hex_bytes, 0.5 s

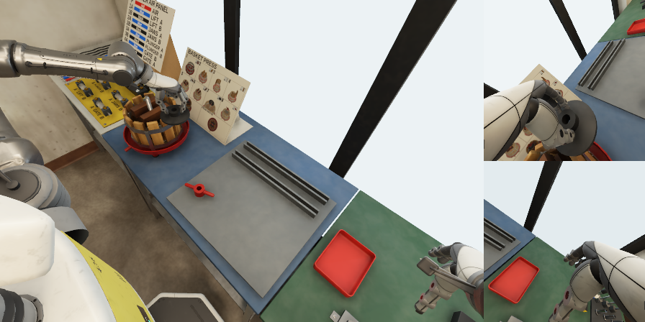R 377 477 112, 0 100 0, 71 0 70, 104, tips 9 -10 133, 25 112 135, 7 113 135, -11 113 131. L -234 550 700, 1 100 0, -93 1 -37, 35, tips 14 -24 134, 26 -75 136, 7 -75 135, -11 -46 60. Base. Camera 782, 3 77 64, 100 -3 0

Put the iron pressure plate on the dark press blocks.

8057FE7FE80080080000080080080080080080080080080080080080039EB1964580D7F0A86CDE8017FD80C800800800800800800800800800800800800
